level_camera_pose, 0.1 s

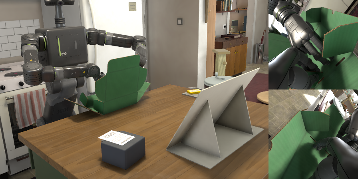R -142 505 1522, 14 98 -16, 76 0 65, 96, tips 15 -12 123, 23 105 124, 5 108 126, -10 40 66, -22 39 60. L -50 479 1544, 10 94 -34, 76 15 64, 0, tips 14 -40 123, 24 -52 126, 4 -51 124, -10 -43 56, -22 -42 51. Base. Camera 521, -1 28 96, 100 4 0
R465626630514598484576500565096t500500500i500500500m500500500r500500500l500500500 L487620636510594466576515564000t500500500i500500500m500500500r500500500l500500500 B500500500

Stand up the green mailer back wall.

R463619629513598483576501565092t500508502i500488503m501493500 L488623636510594468576514564000t507467482i493524488m501515492
